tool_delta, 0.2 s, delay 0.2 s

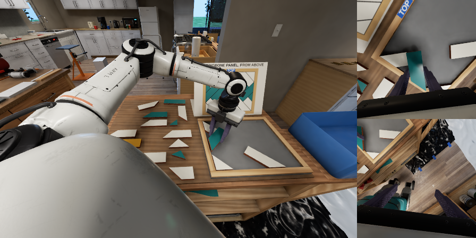R 319 185 -83, 0 100 0, 70 0 -72, 128. L 178 434 364, 0 100 0, 74 0 -68, 47. Base. Head 46 42. Camera 493, 0 67 74, 100 0 0

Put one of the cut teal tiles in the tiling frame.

R500500500 L501502501500501500490 B500500500
